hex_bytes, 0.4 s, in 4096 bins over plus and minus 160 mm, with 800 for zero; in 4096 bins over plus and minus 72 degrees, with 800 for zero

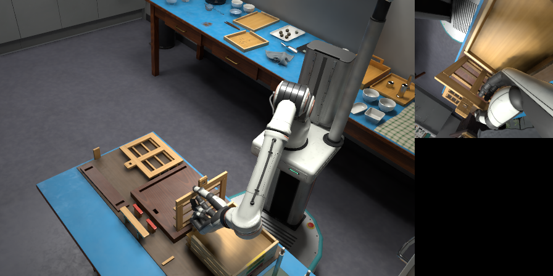R 42 1070 935, -64 3 77, 5 100 0, 35, tips 22 38 177, 34 95 178, 9 95 178, -14 56 92, -30 55 84. Base. Camera 1255, 5 65 76, 100 -7 0

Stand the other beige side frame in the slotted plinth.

8057AE681801831823BE0800800800800800800800800800800800800800800800800800800
